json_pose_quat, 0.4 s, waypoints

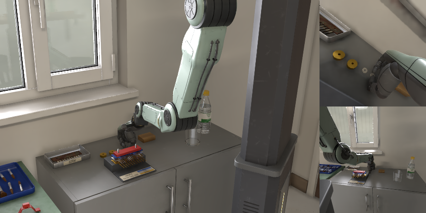R 570 -336 799, 0 0 -100, 89 -46 0, 2, tips 22 41 129, 24 72 131, 8 52 81, -13 50 72. Base. Camera -319 1050 1653, 43 -83 -36, -88 -47 2
{"arm": {"position": [0.570, -0.336, 0.799], "rotation": [0.001, -0.853, -0.522, -0.001], "gripper": 0.002, "thumb": [0.022, 0.041, 0.129], "index": [0.024, 0.072, 0.131], "middle": [0.008, 0.052, 0.081], "ring": [-0.013, 0.050, 0.072]}, "base": [0.000, 0.000, 0.000]}

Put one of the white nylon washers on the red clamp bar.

{"arm": {"position": [0.569, -0.336, 0.820], "rotation": [0.001, -0.853, -0.521, -0.001], "gripper": 0.000, "thumb": [0.022, 0.044, 0.127], "index": [0.024, 0.070, 0.130], "middle": [0.008, 0.052, 0.080]}}
